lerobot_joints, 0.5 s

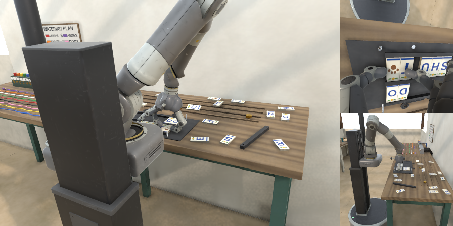R joints 72 42 77 142 -62 45 -57, 388 36 875, 0 20 -98, 0 98 20, 41, tips 0 -34 158, 30 124 157, 0 30 160, -30 124 157. Torso joints 732. Base. Camera -522 -505 1382, 80 46 -38, 47 -88 -6
{"j1.pos": 72.0, "j2.pos": 41.5, "j3.pos": 77.2, "j4.pos": 141.8, "j5.pos": -61.9, "j6.pos": 44.6, "j7.pos": -57.4, "grip.pos": 27, "thumb_x.pos": 0.0, "thumb_y.pos": -34.4, "thumb_z.pos": 158.0, "index_x.pos": 30.3, "index_y.pos": 124.5, "index_z.pos": 156.9, "middle_x.pos": 0.0, "middle_y.pos": 30.3, "middle_z.pos": 159.9, "ring_x.pos": -30.3, "ring_y.pos": 124.4, "ring_z.pos": 156.9, "t1.pos": 731.5, "forward.pos": 0.0, "left.pos": 0.0, "turn_left.pos": 0.0}

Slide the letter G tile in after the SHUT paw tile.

{"j1.pos": 70.5, "j2.pos": 37.6, "j3.pos": 82.2, "j4.pos": 139.2, "j5.pos": -56.0, "j6.pos": 46.3, "j7.pos": -49.4, "grip.pos": 26, "thumb_x.pos": 0.0, "thumb_y.pos": -33.5, "thumb_z.pos": 158.0, "index_x.pos": 30.3, "index_y.pos": 123.8, "index_z.pos": 157.2, "middle_x.pos": 0.0, "middle_y.pos": 30.5, "middle_z.pos": 159.8, "ring_x.pos": -30.3, "ring_y.pos": 124.7, "ring_z.pos": 156.7, "t1.pos": 731.5, "forward.pos": 0.0, "left.pos": 0.0, "turn_left.pos": 0.0}
